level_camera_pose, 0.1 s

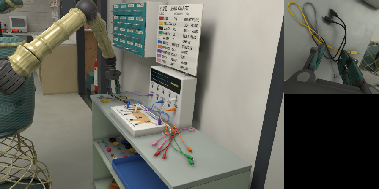R -175 509 1734, 15 96 -22, -84 0 -55, 50. Base. Camera 1328, 1 29 96, 100 -4 0
R456627684515596478416500445050 B500500500

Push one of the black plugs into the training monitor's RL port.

hold
